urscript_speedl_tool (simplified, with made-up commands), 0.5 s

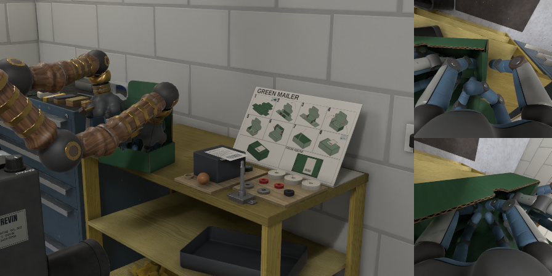R -244 548 1772, -42 80 43, -14 -53 84, 16, tips 0 -16 176, 20 0 178, 0 19 179, -19 1 179. L -325 521 1812, 14 99 2, -96 14 -24, 48, tips 0 32 179, 32 1 182, 0 -35 179, 26 0 113. Base. Camera 573, 0 27 96, 100 0 0

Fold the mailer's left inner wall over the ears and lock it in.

right: speedl(in_tool([0.000, 0.000, 0.000, 0.00, 0.00, 0.00]), a=5)
right: rq_move(188)
right: set_thumb([0.000, 0.000, 0.000])
right: set_index([0.000, 0.000, 0.000])
right: set_middle([0.000, 0.000, 0.000])
right: set_ring([-0.001, -0.002, -0.002])
left: speedl(in_tool([0.000, 0.000, 0.000, 0.00, 0.00, 0.00]), a=5)
left: rq_move(229)
left: set_thumb([0.000, -0.022, -0.001])
left: set_index([-0.007, -0.004, 0.002])
left: set_middle([-0.001, 0.017, 0.002])
left: set_ring([0.000, 0.000, 0.000])
set_base([0.000, 0.000, 0.000])
